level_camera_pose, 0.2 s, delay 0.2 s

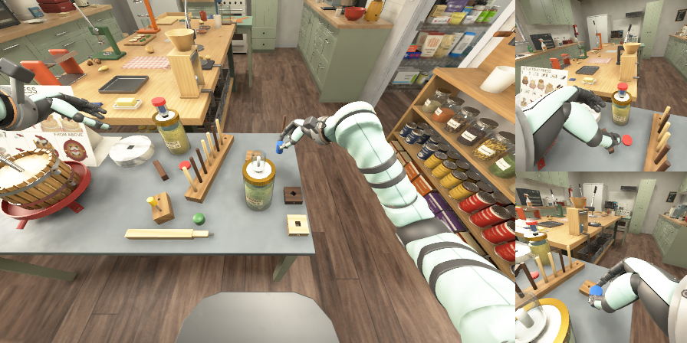R 70 333 381, -64 77 -1, -2 0 100, 9, tips 12 25 104, 13 54 105, 6 38 53. L -351 225 337, 49 77 41, 64 0 -77, 51, tips 13 -7 104, 20 -71 106, 5 -71 106. Base. Head 0 42. Camera 541, 0 77 63, 100 0 0
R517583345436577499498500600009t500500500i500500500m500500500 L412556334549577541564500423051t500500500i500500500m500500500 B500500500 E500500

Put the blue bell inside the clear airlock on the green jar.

R508566334436576488482500598000t501509497i501490497 L412556334549577541564500423052m500499500 E499500
